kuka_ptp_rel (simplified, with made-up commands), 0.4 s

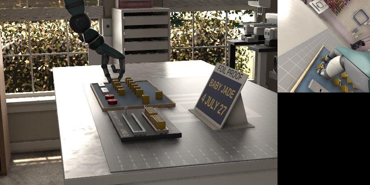R joints 90 75 90 -22 0, 75 -578 34, 0 0 -100, 0 -100 0, 5, tips 15 33 124, 16 63 125, 7 44 72. Torso joints 969. Base. Camera -1567 -364 348, 96 -18 -22, -19 -98 -2

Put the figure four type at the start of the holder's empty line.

PTP_REL {A1 0.02, A2 -4.22, A3 4.02, A4 0.19, A5 -0.01}
GRIP(0.0)
SET_middle({middle_x -0.4, middle_y 0.3, middle_z -4.3})
